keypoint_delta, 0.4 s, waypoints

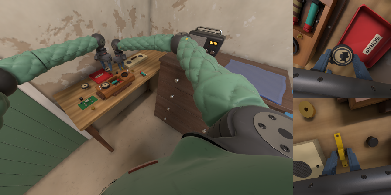R -235 527 828, 0 100 0, -63 0 -77, 26. L -319 455 708, 1 100 0, -93 1 38, 54. Base. Head -28 49. Camera 544, 0 76 65, 100 0 0

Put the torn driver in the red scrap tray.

R500500500 L460527512507499496489501503 B500500500
